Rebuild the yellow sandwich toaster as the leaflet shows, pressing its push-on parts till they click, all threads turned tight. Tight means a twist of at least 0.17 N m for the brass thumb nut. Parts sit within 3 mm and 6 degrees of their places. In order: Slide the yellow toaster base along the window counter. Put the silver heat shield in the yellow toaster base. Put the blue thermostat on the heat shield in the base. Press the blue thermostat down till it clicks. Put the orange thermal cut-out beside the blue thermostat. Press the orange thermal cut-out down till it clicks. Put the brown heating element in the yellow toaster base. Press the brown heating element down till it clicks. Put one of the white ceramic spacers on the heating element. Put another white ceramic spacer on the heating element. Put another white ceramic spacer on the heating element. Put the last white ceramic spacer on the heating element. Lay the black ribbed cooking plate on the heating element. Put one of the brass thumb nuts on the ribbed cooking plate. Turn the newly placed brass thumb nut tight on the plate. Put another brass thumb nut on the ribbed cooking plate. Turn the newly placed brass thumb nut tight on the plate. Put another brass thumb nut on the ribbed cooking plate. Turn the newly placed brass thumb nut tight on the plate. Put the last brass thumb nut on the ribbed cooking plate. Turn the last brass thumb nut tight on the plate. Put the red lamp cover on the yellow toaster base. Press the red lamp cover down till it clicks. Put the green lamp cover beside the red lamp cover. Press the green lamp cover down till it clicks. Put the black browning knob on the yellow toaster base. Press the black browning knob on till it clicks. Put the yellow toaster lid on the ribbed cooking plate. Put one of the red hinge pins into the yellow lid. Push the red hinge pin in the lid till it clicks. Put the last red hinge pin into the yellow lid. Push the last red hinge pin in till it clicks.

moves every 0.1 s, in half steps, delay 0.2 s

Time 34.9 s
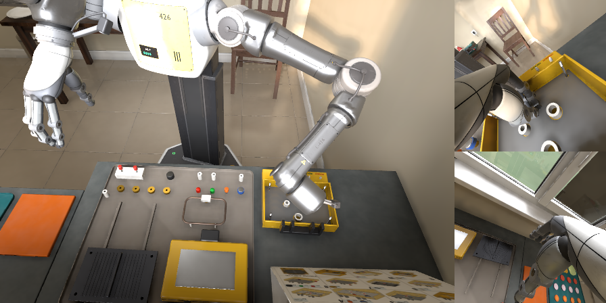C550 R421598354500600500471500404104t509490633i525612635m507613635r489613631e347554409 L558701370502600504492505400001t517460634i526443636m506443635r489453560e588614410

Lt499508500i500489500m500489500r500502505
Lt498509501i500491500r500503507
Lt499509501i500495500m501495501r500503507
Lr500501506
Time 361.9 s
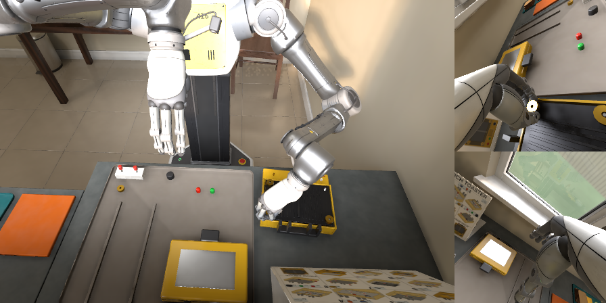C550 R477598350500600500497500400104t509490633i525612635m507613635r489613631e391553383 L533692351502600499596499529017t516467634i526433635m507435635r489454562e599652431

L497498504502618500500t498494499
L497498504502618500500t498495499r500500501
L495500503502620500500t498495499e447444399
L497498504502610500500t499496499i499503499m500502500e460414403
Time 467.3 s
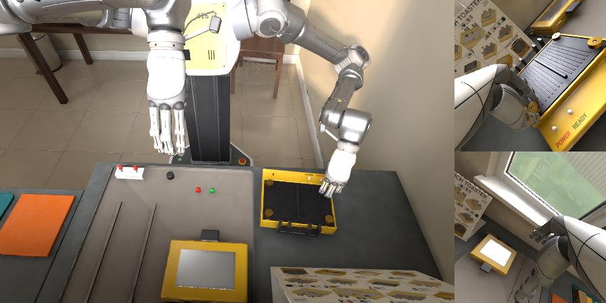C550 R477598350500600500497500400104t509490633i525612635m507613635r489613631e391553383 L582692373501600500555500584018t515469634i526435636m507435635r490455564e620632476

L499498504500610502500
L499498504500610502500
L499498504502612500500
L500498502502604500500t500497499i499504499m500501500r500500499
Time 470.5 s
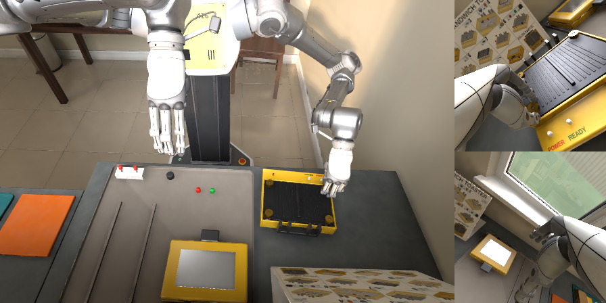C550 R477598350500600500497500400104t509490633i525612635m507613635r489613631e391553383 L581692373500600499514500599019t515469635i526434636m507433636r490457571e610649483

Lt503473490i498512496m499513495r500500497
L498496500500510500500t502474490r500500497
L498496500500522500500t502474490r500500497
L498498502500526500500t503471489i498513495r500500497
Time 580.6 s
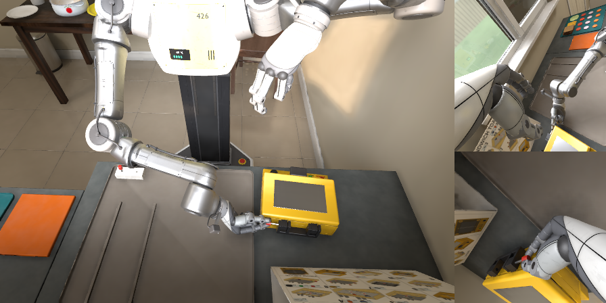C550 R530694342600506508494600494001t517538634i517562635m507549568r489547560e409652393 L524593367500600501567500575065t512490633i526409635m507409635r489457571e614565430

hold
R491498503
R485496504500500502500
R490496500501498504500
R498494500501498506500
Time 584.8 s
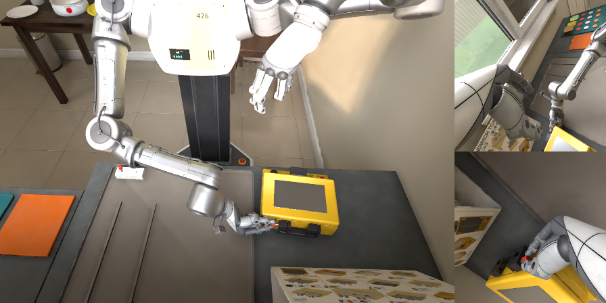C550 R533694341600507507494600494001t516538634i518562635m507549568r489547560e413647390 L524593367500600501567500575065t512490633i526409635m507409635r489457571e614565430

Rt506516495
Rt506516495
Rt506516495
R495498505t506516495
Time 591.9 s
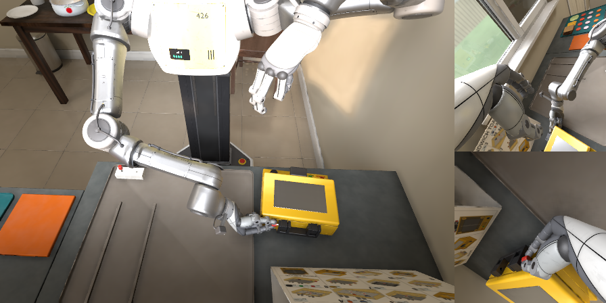C550 R534694341600506507494600494001t516538634i517562635m507549568r489547560e412643388 L524593367500600501567500575065t512490633i526409635m507409635r489457571e614565430

Rt508516495
R499498504500502500500t508516495
Rt508517494
R501498504500502498500t508517494
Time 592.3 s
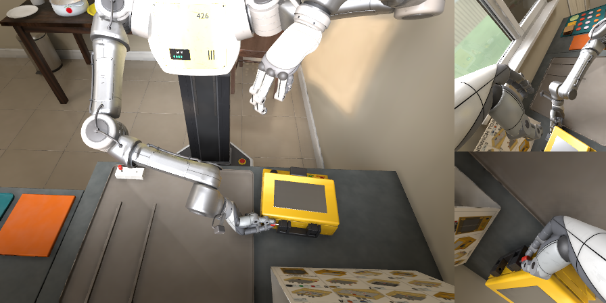C550 R533694342600506507494600494001t516538634i517562635m507549568r489547560e411644388 L524593367500600501567500575065t512490633i526409635m507409635r489457571e614565430

R502500502501502496500t508517494
R502500502501500496500t508516495
R502498502500498498500t508516495
R502498502500496500500t508516494
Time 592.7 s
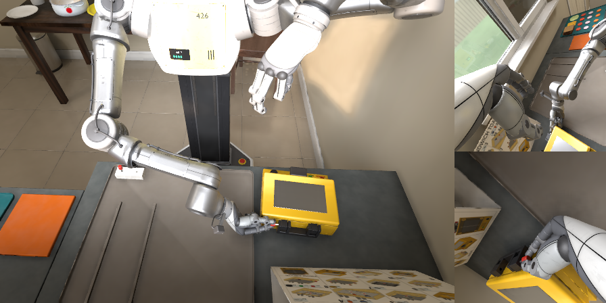C550 R533694341600505506496600494001t516538634i517562635m507549568r489547560e411644388 L524593367500600501567500575065t512490633i526409635m507409635r489457571e614565430

R502498502500496502500t508517494
Rt508517494
R500496502501500504500t508517495
R500496502501502504500t508517495
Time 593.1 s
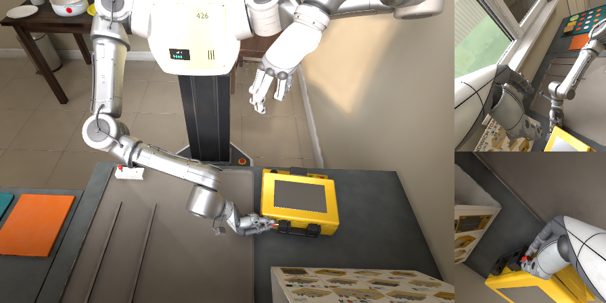C550 R533694342599506509495600494001t516538634i517562635m507549568r489547560e412644388 L524593367500600501567500575065t512490633i526409635m507409635r489457571e614565430

R499498504499504504500t508516495
R499498504500504502500t508517494
R499498504500504500500t508517494
R499498504500504500500t508517494e500500498
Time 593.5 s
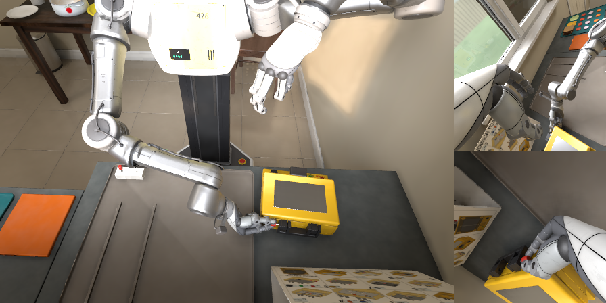C550 R533694342599508508492599494001t516538634i517562635m507549568r489547560e412643387 L524593367500600501567500575065t512490633i526409635m507409635r489457571e614565430

R499500504500504498500t508516494
R499500504501504496500t508516494
R501500504499502494500t508517495
R501500504t508516495
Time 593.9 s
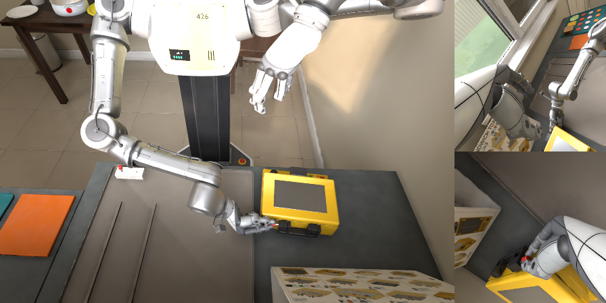C550 R533694341600507505493600494001t516538634i517562635m507548567r489547560e411643387 L524593367500600501567500575065t512490633i526409635m507409635r489457571e614565430

R501500504501498496500t508516495
Rt508517494
R501498504500498500500t508517494
R501498504501500504500t508517494
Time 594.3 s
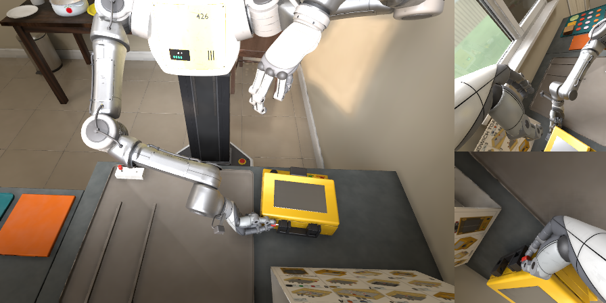C550 R533694341600505506496600494001t516538634i517562635m507548567r489547560e411644388 L524593367500600501567500575065t512490633i526409635m507409635r489457571e614565430

Rt508516495
R503498505500500500500t508517495
Rt508517495
R503498505t508517494
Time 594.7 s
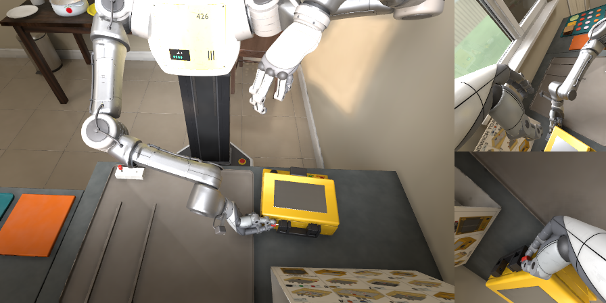C550 R533694341600506507494600494001t516538634i517562635m507549568r489547560e412643387 L524593367500600501567500575065t512490633i526409635m507409635r489457571e614565430

Rt508517494
Rt508517494
Rt508516494
R495498503t508516494
R491498505t508516495
R493500505500504498500t508516495
R499500504501504494500t508516495
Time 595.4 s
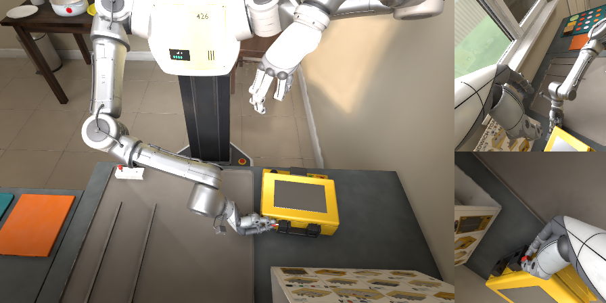C550 R533694341600506507494600494001t517538634i517562635m507549568r489547560e412643387 L524593367500600501567500575065t512490633i526409635m507409635r489457571e614565430

R502500502499500492500t508517494
R502500502497496491500t508517494
R502500500499492494500t508517494
R502498500500488500500t508517495e521486493
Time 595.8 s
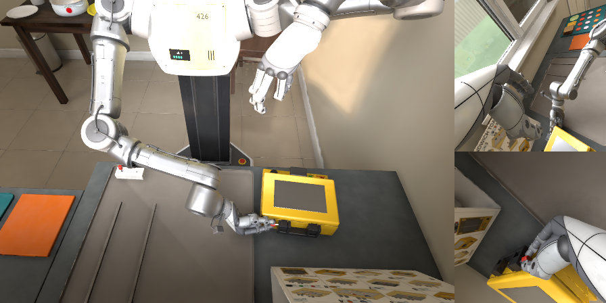C550 R533694341600503506497600494001t516538634i517562635m507549567r489547560e411645388 L524593367500600501567500575065t512490633i526409635m507409635r489457571e614565430

R500496500501488508500t508517495
R500494502502492514500t508517495
R500494502502500516500t508517494
R499494504500506514500t508517494
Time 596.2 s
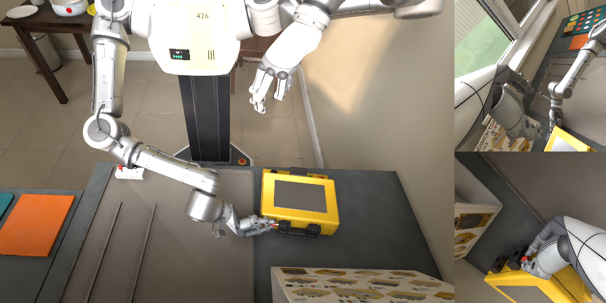C550 R533694341599503514498600493001t516538634i517562635m507549568r489547560e413643387 L524593367500600501567500575065t512490633i526409635m507409635r489457571e614565430

R499496504500512510500t508517494
R499498504501516506500t508517494e495490495
R499500506500518500500t508517494
R499500506499516494500t508517494
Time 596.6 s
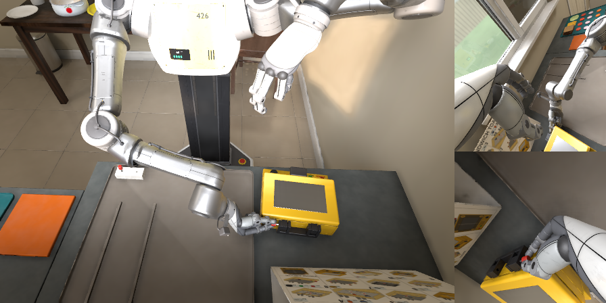C550 R533694342599513509487599495001t516538634i517562635m507549568r489547560e413638385 L524593367500600501567500575065t512490633i526409635m507409635r489457571e614565430

R499502508498510488500t508517494
R501504508498506484500t508517494
R503504507498500484500t508517494
R503502505498494484500t508517494e503508505
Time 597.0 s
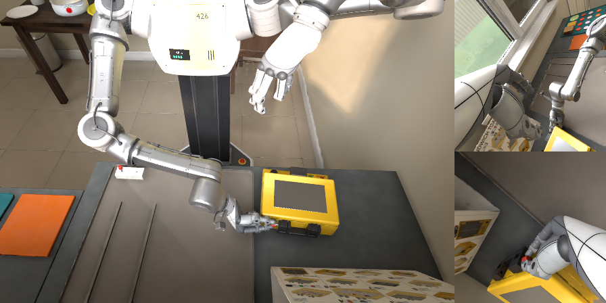C550 R533694341600509500492599494001t516538634i517562635m507548567r489547560e410642387 L524593367500600501567500575065t512490633i526409635m507409635r489457571e614565430

R504502503498490488500t508516495
R504500501499488494500t508516495e517492496
R504498501500486500500t508517495
R502496500501488506500t508517495i502486495
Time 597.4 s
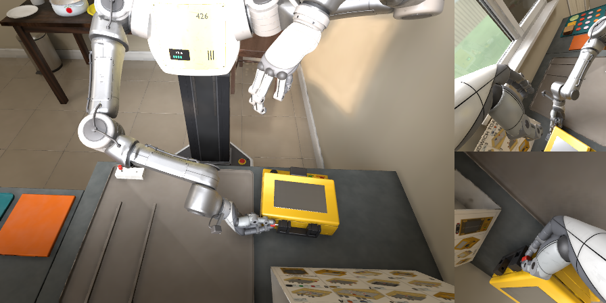C550 R533694341600500505500600493001t516538634i517562635m507548567r489547560e410642387 L524593367500600501567500575065t512490633i526409635m507409635r489457571e614565430

R502496502500500510500t508517494
R499496504500510510500t508517494e500474486
R499496506501510506500t508517494
R503498505t508517494
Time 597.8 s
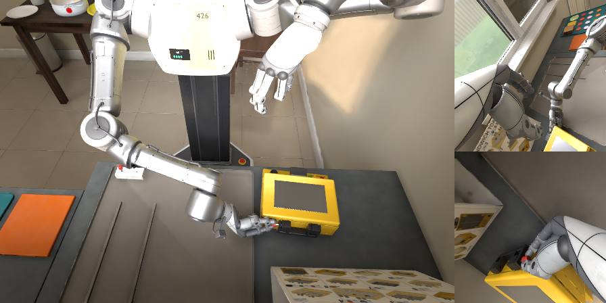C550 R534694341599503511497600493001t516538634i517561635m507549568r489547560e413639385 L524593367500600501567500575065t512490633i526409635m507409635r489457571e614565430

Rt508517494
Rt508517494
Rt508517494
Rt508517494
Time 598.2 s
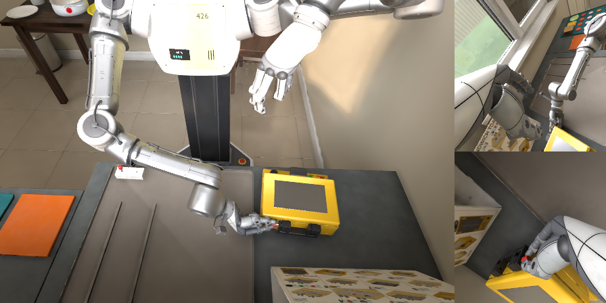C550 R534694341600506507494600494001t516538634i517562635m507549568r489547560e412637384 L524593367500600501567500575065t512490633i526409635m507409635r489457571e614565430

Rt507513496i502489496
Rt502504499i500496499
Rt500499500i500501500
hold
Ri500501500
Rt500500499i500501500
Rt500498500i500503500
Rt499495500i499507500m500499503r500498503
Rt499494500m500499506r500497507
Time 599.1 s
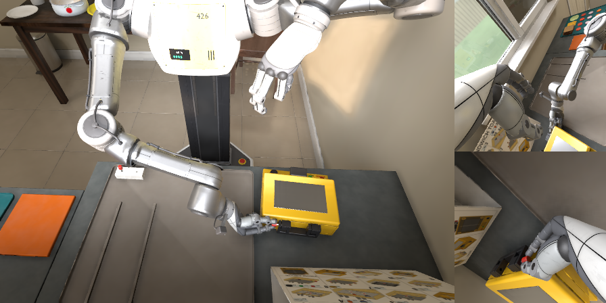C550 R534694341600507507494600494005t516535634i517563635m507549568r489547560e412637384 L524593367500600501567500575065t512490633i526409635m507409635r489457571e614565430

Rt499497500m500499511r500497507
Rm500500511r500499506
Rm500501509r500500504
Rm499501508r500500503
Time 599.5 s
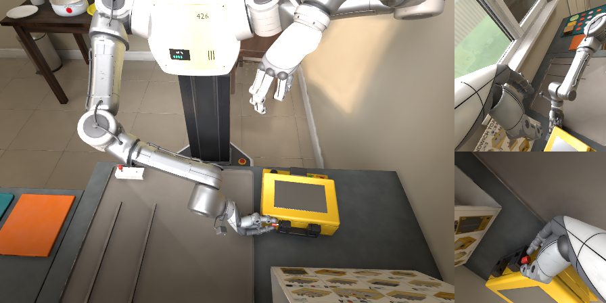C550 R534694341600507507494600494012t515530634i516570635m507547573r489544566e413636384 L524593367500600501567500575065t512490633i526409635m507409635r489457571e614565430

Rm499502506
R499498504r500500501
R489498504501498496500m500501503
R477498503499494494500m500501501
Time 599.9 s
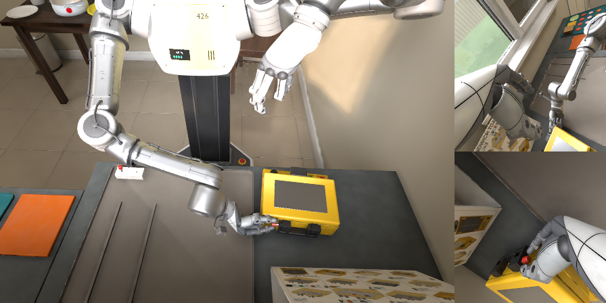C550 R534694341600507507494600494012t515530634i516571636m506547584r489544570e413636384 L524593367500600501567500575065t512490633i526409635m507409635r489457571e614565430

R471500502499492494500m500500499
R471500502499492494500m500500497
hold
R492500501m500500498
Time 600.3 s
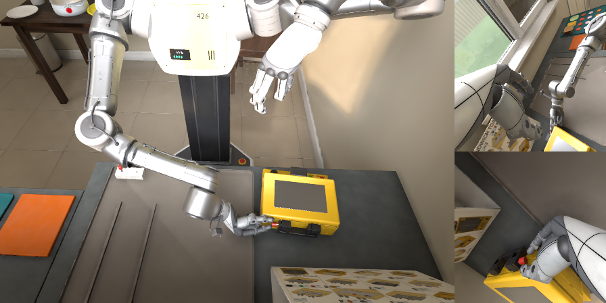C550 R531694342599504511497600493013t515530634i516570635m506548585r489544571e410638385 L524593367500600501567500575065t512490633i526409635m507409635r489457571e614565430

Rm500500498
Rt500501500i500498500m500500498
Rt501505500i500495500
hold
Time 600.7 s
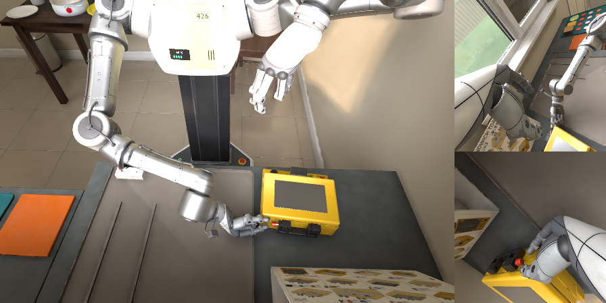C550 R528694342599502513499600493012t515530634i516570635m506547582r489544571e408639385 L524593367500600501567500575065t512490633i526409635m507409635r489457571e614565430

Rt501504500i501495500
Rt501504500i501495500
Ri501495500
Rt500504500i500495500
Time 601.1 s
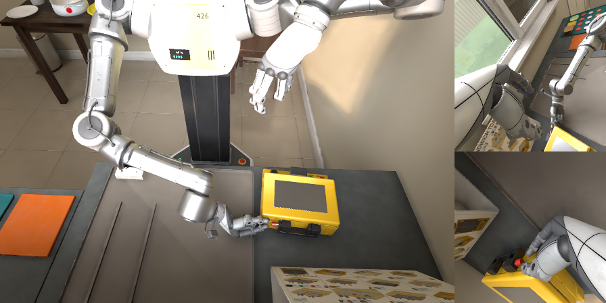C550 R528694341599502513499600493004t516535634i517564636m506547581r489544571e408639385 L524593367500600501567500575065t512490633i526409635m507409635r489457571e614565430

Rt500504500i500495500
Ri500495500
Rt501504500
Rt501504500
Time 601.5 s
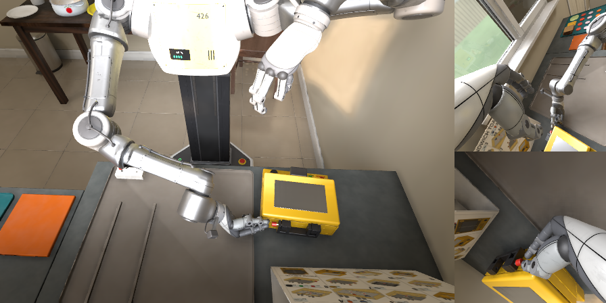C550 R528694341599502513499600493000t517540634i518558636m506547581r489544571e408639385 L524593367500600501567500575065t512490633i526409635m507409635r489457571e614565430

R504498501
R510498502t500504500
R514496502t500504499i501494498m500500499
R514496500m500500496r500500497
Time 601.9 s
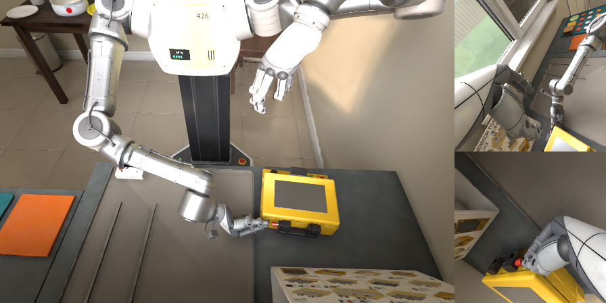C550 R529694341599502513499600493000t517543635i518557636m506547581r489544571e409639385 L524593367500600501567500575065t512490633i526409635m507409635r489457571e614565430

R512498500t500504498i501494498
R510498502m500500497r500500497
R508496503t500507498i501493498m500500497r500500498
R504496503t501513496i502487495m500500497r500501497
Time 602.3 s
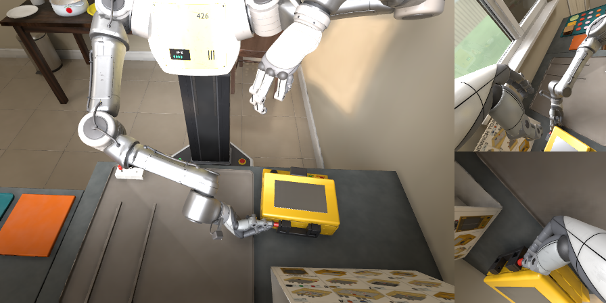C550 R532694341599502513499600493000t517543634i518555635m506548577r489544568e412639385 L524593367500600501567500575065t512490633i526409635m507409635r489457571e614565430

R493498503t502517494i504482493m500500497r500500497
R481498505t501517494i503482493m500500497r500501497
R469494505t501517494m500500497r500501497e472494498
R459490502t501508498i501494498m500500497e466492497
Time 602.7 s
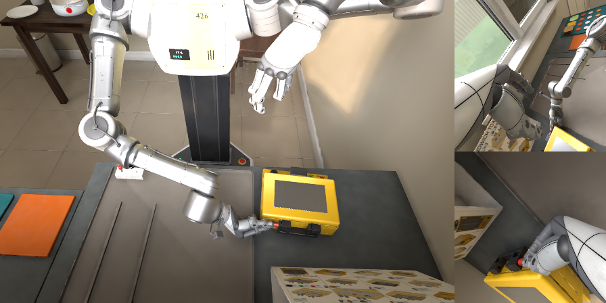C550 R531694341599502513499600493000t517543634i518554635m506548573r489544565e410639385 L524593367500600501567500575065t512490633i526409635m507409635r489457571e614565430

R460488498t501506499i499497499m500500501r500500501e470494497
R468488499t501505499i499498499m500500504r500499504
R482490501t501508497i500495498m500500505r500499505
Rt501506498i501496499r500499503
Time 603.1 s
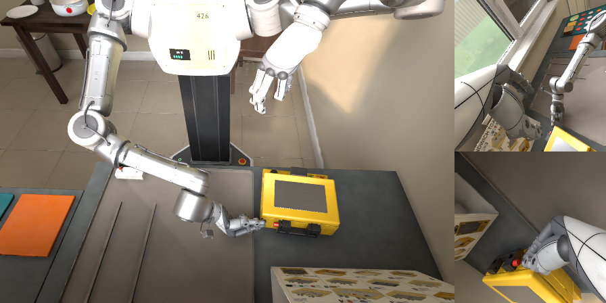C550 R524693341599502512499600493000t517543635i518555635m506548572r489545563e403638385 L524593367500600501567500575065t512490633i526409635m507409635r489457571e614565430

Rt501503499i500501500m500500503r500499502
Ri500501500m500499503r500499502
R498498502t501504499i500499500r500500502
Rt501503499i500501500r500500502
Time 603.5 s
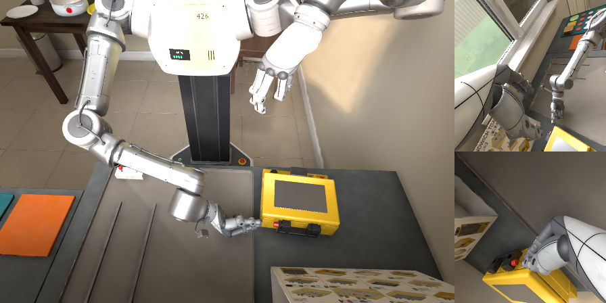C550 R523692341599502513499600493000t517542635i519554635m506547576r489544568e402637385 L524593367500600501567500575065t512490633i526409635m507409635r489457571e614565430

Rt501504499i500499500m500500501
Rt501506498i500495498m500500499r500500499
R498482502m500500497r500501497
R498460502500498502500i501495498r500500497
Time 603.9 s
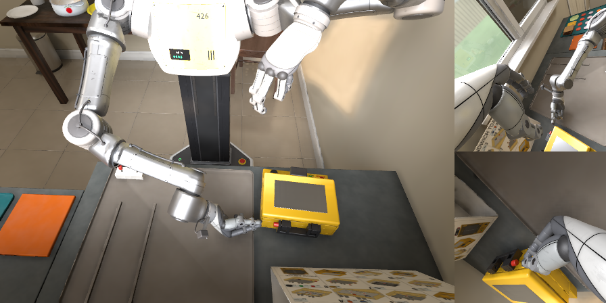C550 R522692341599502513499600493000t517543635i518557636m506547579r489543570e402637385 L524593367500600501567500575065t512490633i526409635m507409635r489457571e614565430

R493432503497490508500m500500497r500501497
R490412502494480513500m500501498
R490404502491472517500
R488402500491470519500e515414470
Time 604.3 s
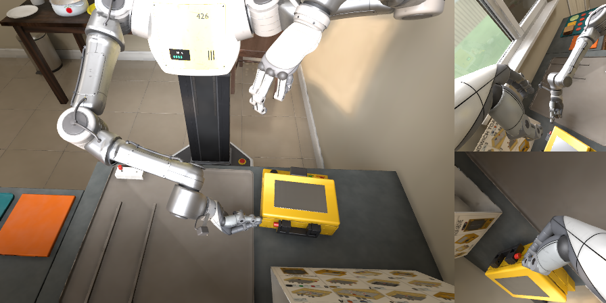C550 R522685341599505515496600492000t517544634i518556635m507547575r489544567e400632383 L524593367500600501567500575065t512490633i526409635m507409635r489457571e614565430

R488400500491470521500t501504499i501496499
R488402502491468521500
R488402502491468521500
R490402502491468521500
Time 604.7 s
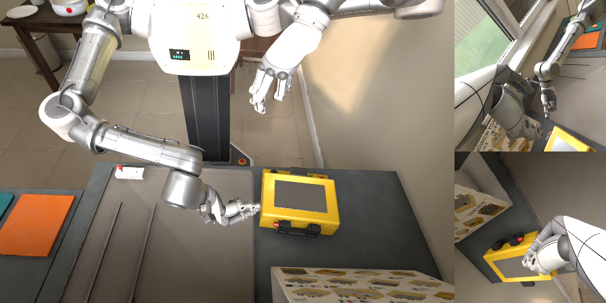C550 R519665341592520534485598484000t517544634i518556636m506548574r489545566e402614376 L524593367500600501567500575065t512490633i526409635m507409635r489457571e614565430

R490402502491468521500
R489402504491468521500
R487404506491470521500e551416498
R484408510489470521500
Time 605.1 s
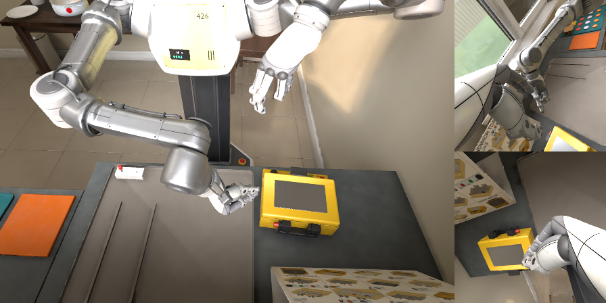C550 R516643342576538553474592472000t517544634i519556636m506548574r489545566e410593373 L524593367500600501567499575065t512490633i526409635m507409635r489457571e614565430

R474416514487468520500
R462426521485468518500
R449438531484468514500t500503498
R435450539484468512500
